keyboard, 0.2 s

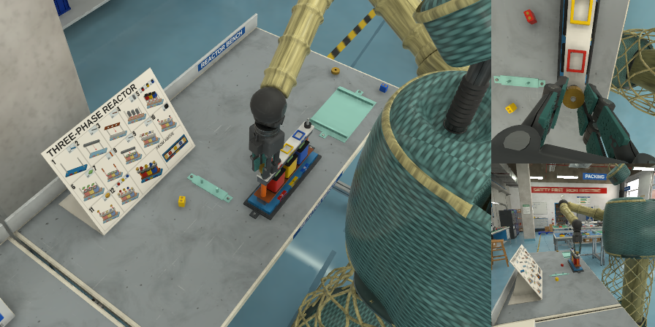R 57 1069 874, 0 100 0, 68 0 -73, 27. Base. Camera 1253, 0 77 64, 100 0 0

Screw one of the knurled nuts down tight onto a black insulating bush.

> x10
